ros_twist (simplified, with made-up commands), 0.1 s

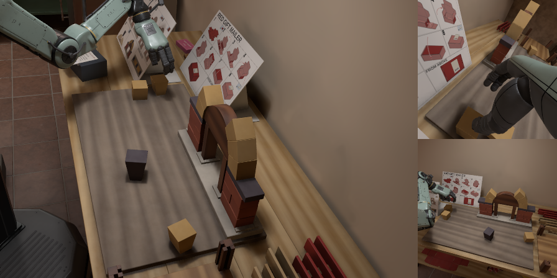R 316 585 157, 13 18 -98, 81 -58 0, 73, tips 19 10 149, 31 102 150, 8 102 150, -13 49 79. Base. Camera 941 -586 926, -25 73 -64, 90 41 12

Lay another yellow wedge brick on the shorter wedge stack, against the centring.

twist: {linear: {x: -0.054, y: 0.050, z: -0.095}, angular: {x: -0.10, y: 0.09, z: -0.28}}
gripper: {position: 0.073}
thumb: {thumb_x: 0.000, thumb_y: 0.000, thumb_z: 0.000}
index: {index_x: 0.000, index_y: 0.000, index_z: 0.000}
middle: {middle_x: 0.000, middle_y: 0.000, middle_z: 0.000}
ring: {ring_x: 0.000, ring_y: 0.000, ring_z: 0.000}
cmd_vel: {linear: {x: 0.000, y: 0.000}, angular: {z: 0.00}}
